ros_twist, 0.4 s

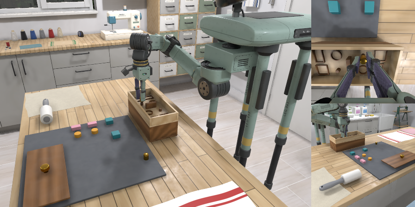R 542 -94 123, 0 0 -100, 0 -100 0, 17. Base. Camera 871 841 585, -35 -82 -45, -92 39 0

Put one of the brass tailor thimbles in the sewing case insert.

twist: {linear: {x: 0.003, y: 0.001, z: -0.009}, angular: {x: 0.00, y: 0.00, z: 0.00}}
gripper: {position: 0.011}
cmd_vel: {linear: {x: 0.000, y: 0.000}, angular: {z: 0.000}}
